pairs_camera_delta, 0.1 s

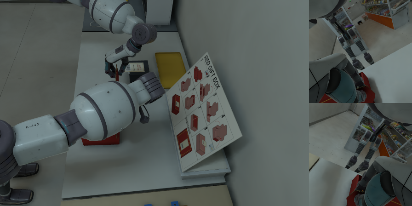R -152 94 890, -9 63 77, -99 -13 -1, 0, tips 22 44 152, 30 62 154, 6 66 154. L -175 -143 1078, -9 62 78, 98 -10 19, 0, tips 21 -46 152, 29 -64 154, 5 -67 154. Base. Camera 953, 8 -63 -77

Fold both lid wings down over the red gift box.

R: position x=-6 y=-1 z=+1 rotation rx=-0.7 ry=+5.3 rz=+6.6 thumb thumb_x=+1 thumb_y=+11 thumb_z=-3 index index_x=-1 index_y=-8 index_z=-3 middle middle_x=+0 middle_y=-4 middle_z=-2 | L: position x=-6 y=+1 z=-2 rotation rx=+0.7 ry=-5.3 rz=-6.6 thumb thumb_x=+1 thumb_y=-9 thumb_z=-3 index index_x=+0 index_y=+5 index_z=-2 middle middle_x=+0 middle_y=+5 middle_z=-2 | base forward=+0 left=+0 turn_left=+0.0
